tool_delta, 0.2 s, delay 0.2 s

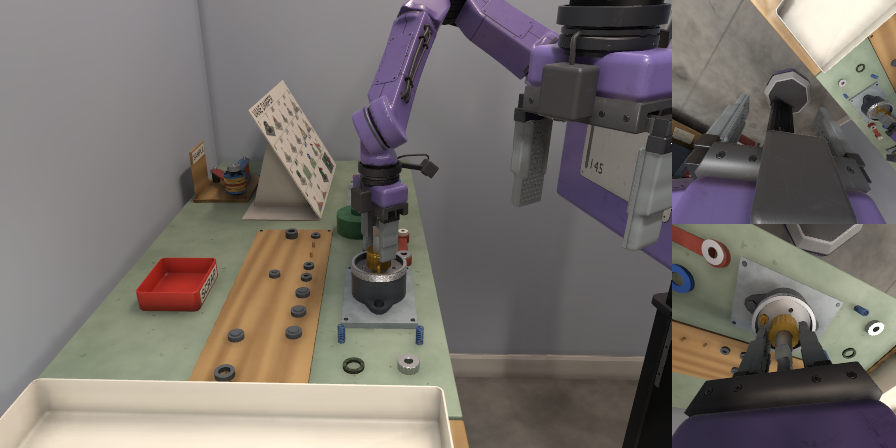R 62 409 817, 0 100 0, 48 0 -88, 41. L 190 167 396, 0 100 0, -51 0 86, 94. Base. Camera 500, -1 41 91, 100 3 0

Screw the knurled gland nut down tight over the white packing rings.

R499500501500500633491 L501500500 B500500500
